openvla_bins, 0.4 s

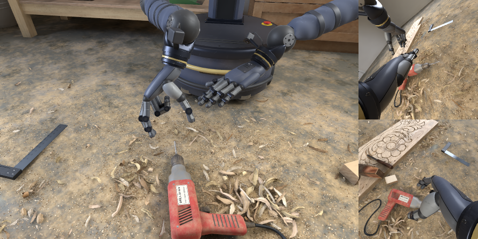R -20 12 548, 35 92 17, -93 33 14, 83, tips 15 -2 124, 24 96 125, 6 96 125, -10 40 66, -22 39 60. L 145 -49 692, -15 82 55, 89 -13 45, 28, tips 56 -104 74, 27 -141 101, 5 -153 102, -17 -145 97, -40 -123 85. Camera 586, -1 -78 -62

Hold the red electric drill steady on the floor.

128 143 141 128 128 128 221 128 128 128 128 128 128 128 128 128 128 128 128 128 128 128 128 144 141 128 128 128 73 128 128 128 128 128 128 128 128 128 128 128 128 128 128 128
